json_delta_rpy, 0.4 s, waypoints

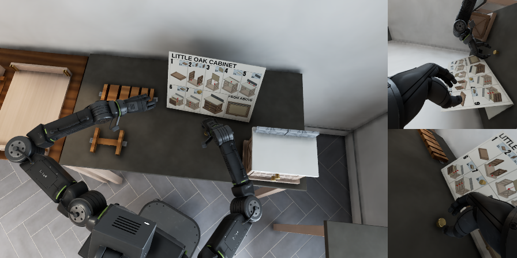R 594 27 935, 0 0 -100, 59 81 -1, 31, tips 12 17 104, 20 61 105, 5 61 105, -8 33 55, -18 33 50. L 519 270 1120, 71 0 -71, -36 86 -35, 28, tips 13 -19 104, 20 -59 105, 5 -60 106, -8 -34 55, -18 -33 50. Base. Camera 212 -110 2087, 29 16 -94, 50 -87 1

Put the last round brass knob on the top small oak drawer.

{"right": {"position": {"x": -0.7, "y": -0.2, "z": -34.6}, "rotation": {"roll": 0.5, "pitch": -0.4, "yaw": 0.3}, "grip": 0.38, "thumb": {"thumb_x": -0.5, "thumb_y": -0.5, "thumb_z": 0.2}, "index": {"index_x": 0.1, "index_y": 0.6, "index_z": -0.3}, "middle": {"middle_x": -0.3, "middle_y": -0.5, "middle_z": -0.3}, "ring": {"ring_x": -0.1, "ring_y": 0.9, "ring_z": -0.7}, "little": {"little_x": 0.5, "little_y": 0.1, "little_z": -0.7}}, "left": {"position": {"x": 0.0, "y": -0.2, "z": 0.0}, "thumb": {"thumb_x": 0.1, "thumb_y": 0.6, "thumb_z": 0.0}, "middle": {"middle_x": 0.0, "middle_y": -0.8, "middle_z": 0.0}, "ring": {"ring_x": 0.0, "ring_y": -0.7, "ring_z": -0.2}, "little": {"little_x": 0.7, "little_y": -0.1, "little_z": -0.6}}, "base": {"forward": -0.2, "left": -0.3, "turn_left": 0.0}}
